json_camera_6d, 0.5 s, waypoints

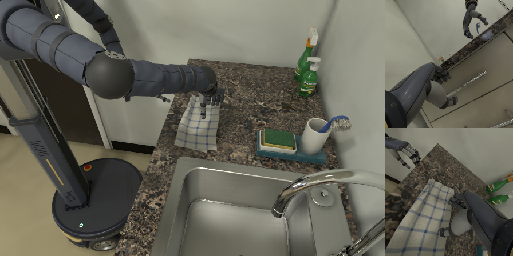R 55 -72 957, 0 74 68, 33 -64 70, 70, tips 15 4 125, 21 89 125, 4 89 125, -12 90 122, -28 92 108. L -101 -153 1237, 81 52 29, -56 51 65, 48, tips 15 -15 124, 21 -78 125, 4 -79 125, -13 -79 122, -28 -81 109. Base. Camera 1589, 0 -72 -70
{"right": {"position": [0.055, -0.072, 0.957], "rotation": [-0.943, -0.224, 0.244, 0.331, -0.638, 0.695], "gripper": 0.070, "thumb": [0.015, 0.004, 0.125], "index": [0.021, 0.089, 0.125], "middle": [0.004, 0.089, 0.125], "ring": [-0.012, 0.090, 0.122], "little": [-0.028, 0.092, 0.108]}, "left": {"position": [-0.101, -0.153, 1.237], "rotation": [-0.187, 0.688, -0.701, -0.562, 0.510, 0.651], "gripper": 0.048, "thumb": [0.015, -0.015, 0.124], "index": [0.021, -0.078, 0.125], "middle": [0.004, -0.079, 0.125], "ring": [-0.013, -0.079, 0.122], "little": [-0.028, -0.081, 0.109]}, "base": [0.000, 0.000, 0.000]}

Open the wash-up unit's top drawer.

{"right": {"position": [0.055, -0.066, 0.964], "rotation": [-0.977, -0.148, 0.153, 0.213, -0.698, 0.684], "gripper": 0.070, "thumb": [0.015, 0.004, 0.125], "index": [0.021, 0.089, 0.125], "middle": [0.004, 0.089, 0.125], "ring": [-0.012, 0.090, 0.121], "little": [-0.027, 0.092, 0.108]}, "left": {"position": [-0.101, -0.153, 1.238], "rotation": [-0.186, 0.688, -0.701, -0.564, 0.510, 0.650], "gripper": 0.049, "thumb": [0.015, -0.014, 0.124], "index": [0.021, -0.079, 0.125], "middle": [0.004, -0.079, 0.125], "ring": [-0.012, -0.078, 0.121], "little": [-0.028, -0.081, 0.109]}, "base": [0.000, 0.000, 0.000]}
